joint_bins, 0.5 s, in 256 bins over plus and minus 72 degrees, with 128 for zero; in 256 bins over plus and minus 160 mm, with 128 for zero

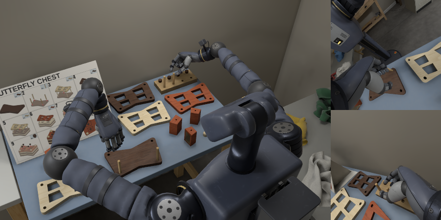R joints 70 37 -49 37 112 -62 -4, 735 -298 108, -3 78 -62, 100 4 0, 12, tips 15 28 124, 15 66 126, 7 44 74, -10 40 66, -21 39 59. L joints 100 32 -96 80 121 -111 -129, 502 185 141, 12 0 -99, 99 0 12, 31, tips 15 -24 124, 21 -70 125, 4 -70 125, -12 -71 122, -27 -72 109. Torso joints 674. Base. Camera -297 500 1147, 57 -42 -71, -58 -81 1

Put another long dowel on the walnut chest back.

127 128 128 127 128 130 129 32 128 128 128 128 128 128 128 128 128 128 128 128 128 128 128 128 128 128 128 128 128 128 81 128 128 128 128 128 128 128 128 128 128 128 128 128 128 128 128 128 128 128
